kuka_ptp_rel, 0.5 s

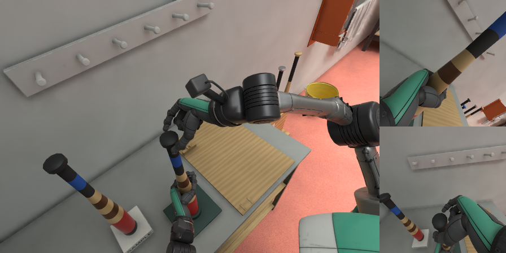R joints 148 20 -79 78 -90 82 -82, 538 59 486, 21 63 -75, 95 -33 -1, 35, tips 15 12 124, 16 81 125, 6 43 68, -10 42 59, -22 40 54. L joints 54 51 -40 129 32 -33 120, 545 15 220, 21 -97 -11, -98 -21 -1, 0, tips 18 -53 118, 22 -61 122, 5 -42 108, -12 -88 122, -48 -113 94. Torso joints 143. Base. Camera 265 175 839, 57 -35 -75, -63 -77 -11

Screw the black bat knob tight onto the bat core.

R: PTP_REL {A1 -11.45, A2 -8.81, A3 14.60, A4 -28.36, A5 21.58, A6 4.85, A7 -55.73}
R: GRIP(33.6)
R: SET_thumb({thumb_x -0.8, thumb_y 1.4, thumb_z 0.3})
R: SET_middle({middle_x 0.0, middle_y 1.0, middle_z 3.6})
R: SET_ring({ring_x 0.1, ring_y -0.1, ring_z 3.2})
R: SET_little({little_x -0.1, little_y -0.6, little_z 3.3})
L: PTP_REL {A1 -0.03, A2 -0.01, A3 0.02, A4 0.08, A5 -0.07, A6 -0.07, A7 0.04}
